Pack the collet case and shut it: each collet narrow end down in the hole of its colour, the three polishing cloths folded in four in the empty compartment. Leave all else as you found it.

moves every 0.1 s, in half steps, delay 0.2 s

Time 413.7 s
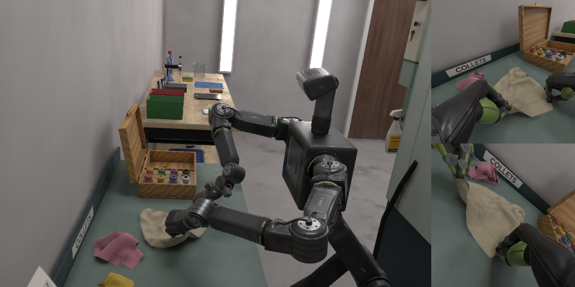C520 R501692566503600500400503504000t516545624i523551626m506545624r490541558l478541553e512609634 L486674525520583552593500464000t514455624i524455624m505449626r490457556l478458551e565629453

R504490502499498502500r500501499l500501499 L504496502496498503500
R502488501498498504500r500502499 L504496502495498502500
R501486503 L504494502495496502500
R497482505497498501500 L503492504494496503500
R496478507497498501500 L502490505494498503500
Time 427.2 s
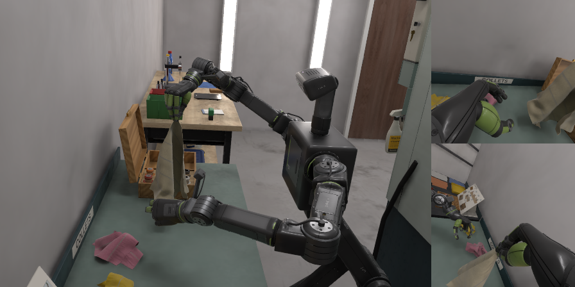C520 R471596571487595471439469427000t516545624i523550626m506545624r490543556l478542551e526587665 L471652517492557582600504507044t515483624i524424626m506424626r490460566l479461559e570628450

hold
hold
hold
hold
hold
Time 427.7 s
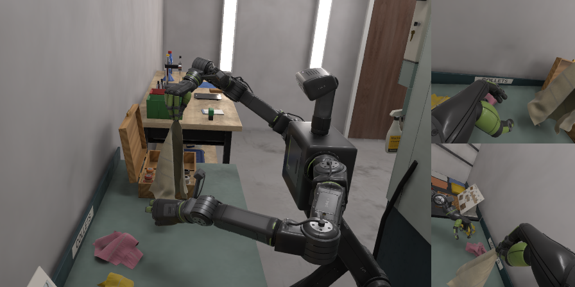C520 R471596571487595471439469427000t516545624i523550626m506545624r490543556l478542551e526587665 L471652517492557582600504507044t515483624i524424626m506424626r490460566l479461559e570628450

hold
hold
hold
hold
hold
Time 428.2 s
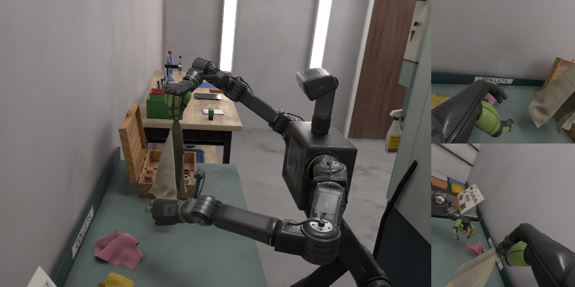C520 R471596571487595471439469427000t516545624i523550626m506545624r490543556l478542551e526587665 L471652517492557582600504507044t515483624i524424626m506424626r490460566l479461559e570628450

hold
hold
L512498511502498501500t500497500i499502500m500502499
L523498521504494500500t501487498i499507499m500507498r500500499l500500499
L529498527506492501500t500495499i500503499m500503499r500500501l500501500
L529498530506492501500t501485497i500508498m500508498r500500498l500500498
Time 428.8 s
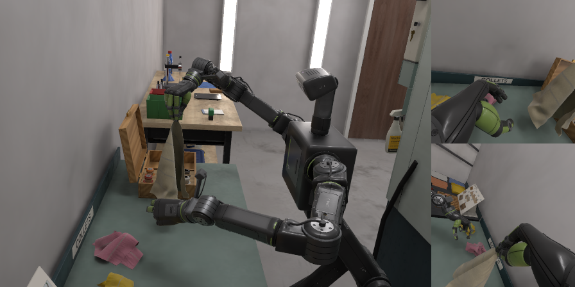C520 R471596571487595471439469427000t516545624i523550626m506545624r490543556l478542551e526587665 L473652519490556582599504509038t515479624i523426625m506427625r490460565l479461559e572627450

L532500533507492499500t499504501i500499501m500499501r500500501l500500501
L533502536507490499500
L532504542507490499500
L531504548508490498500
L530504555510488499500
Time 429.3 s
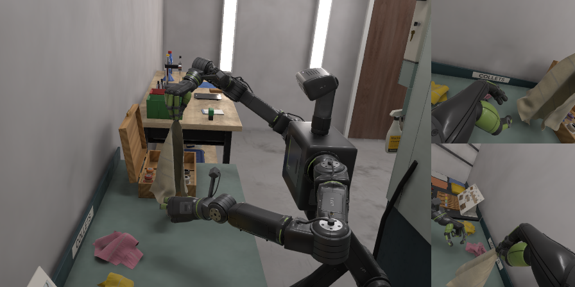C520 R471595571487595471439469427000t516545624i523550626m506545624r490543556l478542551e526587665 L481653527483551584598503517034t515477624i523428626m506428625r490460566l479461560e576626448

L526506562509488500500
L519506565506488501500
L515506569506488501500
L510508569506488501500
L507510567506488501500
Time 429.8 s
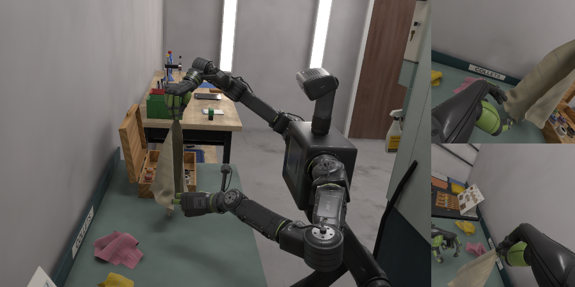C520 R471596571487595471439469427000t516545624i523550626m506545624r490543556l478542551e526587664 L487655544474545586596501529036t514479624i523428626m506428625r490460566l479461560e571635451

L504510564506490501500
L502508556504492502500e465578544
L499508545502494501500e478588549
L497510535e487578545
L495508529e491560541
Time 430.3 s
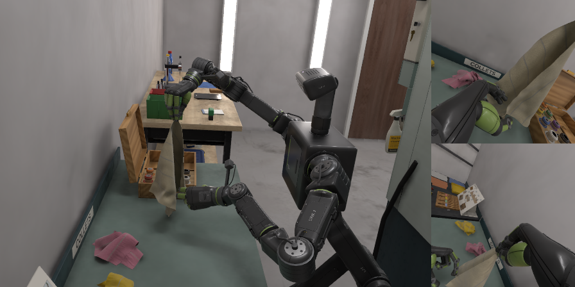C520 R471596571487595471439469427000t516545624i523550626m506545624r490543556l478542551e526587665 L487658560466541585593500537036t514479624i523428626m506428625r490460566l479461560e561653462

L495508522e496550537
L493508517e500540530
L493508512e500532525
L495504509e498524520
L496504507e500520516
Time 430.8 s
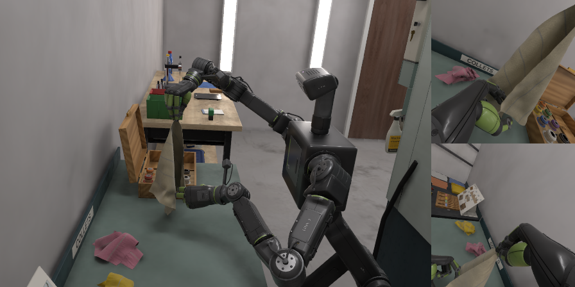C520 R471596571487595471439469427000t516545624i523550626m506545624r490543556l478542551e526587665 L485660565466541585593500537036t514479624i523428626m506428625r490460566l479461560e560666471

L496504507e500516513
L495502504e501512512
L498502504
hold
hold
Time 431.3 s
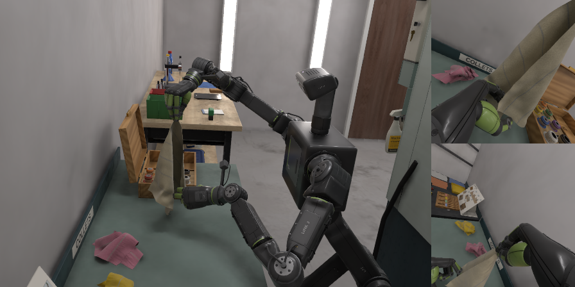C520 R471595571487595471439469427000t516545624i523550626m506545624r490543556l478542551e526587665 L484662567466541585593500537036t514479624i523428626m506428625r490460566l479461560e560670474

hold
hold
hold
L503496499
hold
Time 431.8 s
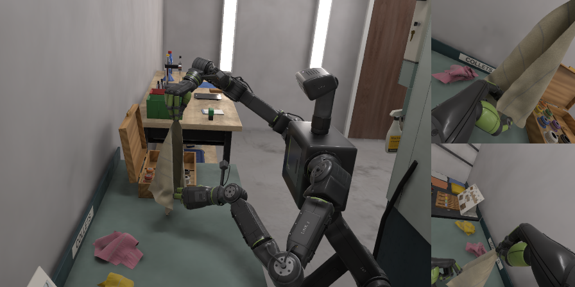C520 R471596571487595471439469427000t516545624i523550626m506545624r490543556l478542551e526587665 L484662567466541585593500537036t514479624i523428626m506428625r490460566l479461560e560670474

hold
hold
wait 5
Lt501495500i500506500m500505500
hold
L501500498t500495500i500507500m500505500
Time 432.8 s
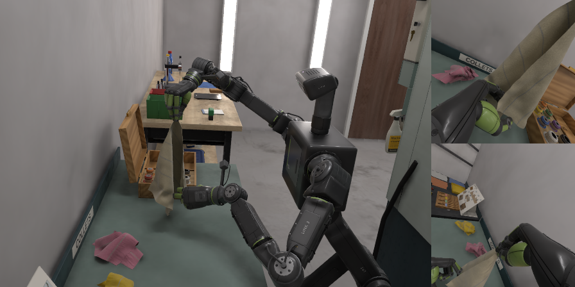C520 R471596571487595471439469427000t516545624i523550626m506545624r490543556l478542551e526587665 L484662566466541585593500537036t514478624i523428626m506428625r490460566l479461560e560670474

Lt500496500i500507500m500505500
L502498501t500496500i500506500m500505500
Lt500496500i500507499m500505500
Lt500496500i500507499m500505500
Lt500496500i500506500m500505500
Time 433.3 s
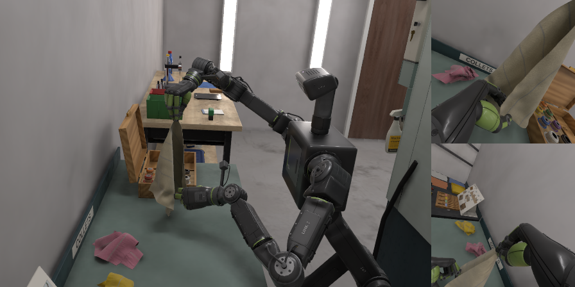C520 R471596571487595471439469427000t516545624i523550626m506545624r490543556l478542551e526587665 L484662566466541585593500537020t515472624i523438626m506436625r490460566l479461560e560670474

Lt500496500i500504500m500505500
Lt500496500i500505500m500505500
Lt500496500i500506500m500505500
Lt500495500m500505500
Lt500495500i500505499m500505500
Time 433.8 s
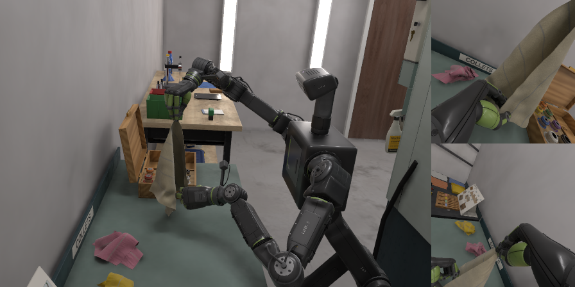C520 R471596571487595471439469427000t516545624i523550626m506545624r490543556l478542551e526587665 L484662566466541585593500537005t515465624i524447626m506444625r490460566l479461560e560670474

Lt500495500m500506500
Lt500493500m500506500
Lm500504499
Lt501481493i497509496m499508495r500500498l500500498
Lt503469486i495515493m498514491r500500497l501500497
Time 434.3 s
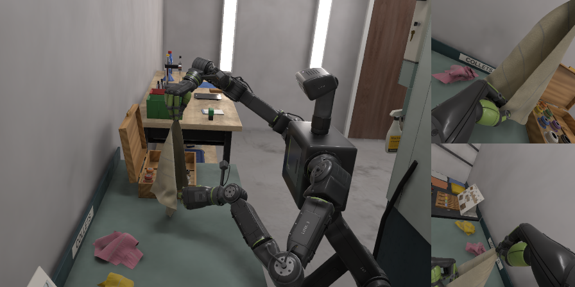C520 R471596571487595471439469427000t516545624i523550626m506545624r490543556l478542551e526587665 L484662566466541585593500537000t515463626i525450626m507450627r490460566l479461560e560670474

Lt505463481i493518492m497518489
Lr500500497l501499497
L501500498r500500497
Lr500500497l500500498
Lr500500497l500500498
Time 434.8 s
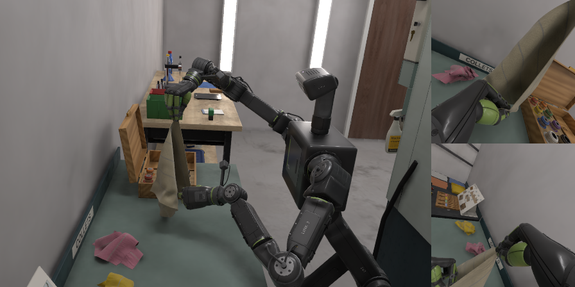C520 R471596571487595471439469427000t516545624i523550626m506545624r490543556l478542551e526587665 L484662566466540585593500537000t513461625i524453625m506451626r490460562l479460556e560670474

Ll500500498
L502500501r500499497l500499498
L500500500l500499498
Ll500499498
Lr499499499
